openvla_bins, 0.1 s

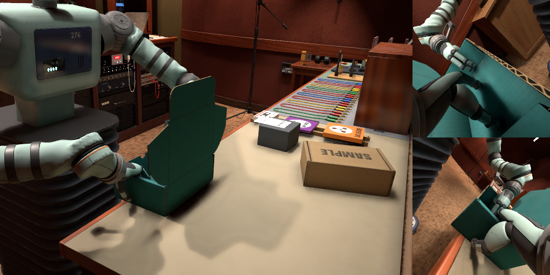R -173 138 828, 6 86 51, 54 -46 71, 21, tips 13 27 103, 18 59 105, 4 60 105. L -91 113 924, 10 96 27, 50 -29 82, 78, tips 12 6 104, 17 -84 106, 4 -85 105. Base. Camera 1278, 4 -93 -36

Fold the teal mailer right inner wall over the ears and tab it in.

128 128 128 128 129 128 5 128 129 128 128 127 128 128 127 128 128 128 128 128 128 128 199 128 128 128 128 128 128 128 128 128 128 128 128
